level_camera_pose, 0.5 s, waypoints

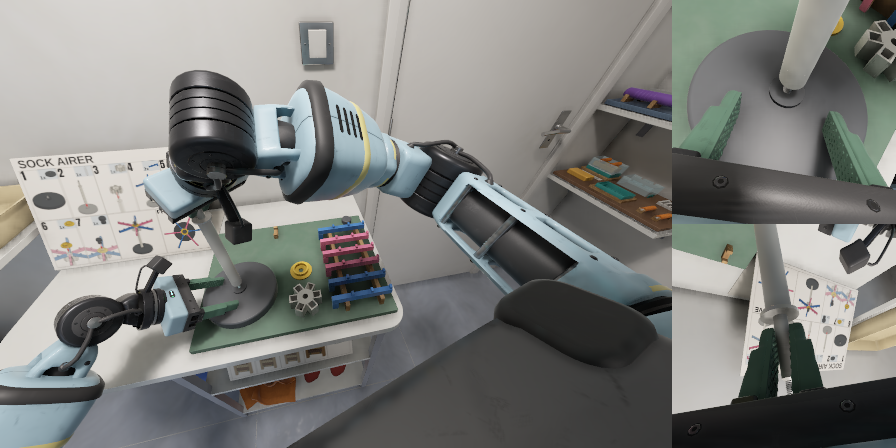R -229 229 289, -57 73 38, -56 0 -83, 11. L -254 463 269, 60 58 55, 67 0 -74, 70. Base. Head -26 43. Camera 524, 0 68 73, 100 0 0
R443557322443573538444500417011 L436616317560558555567500426070 B500500500 E500500

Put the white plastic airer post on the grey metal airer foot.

R443560322443573538444500417000
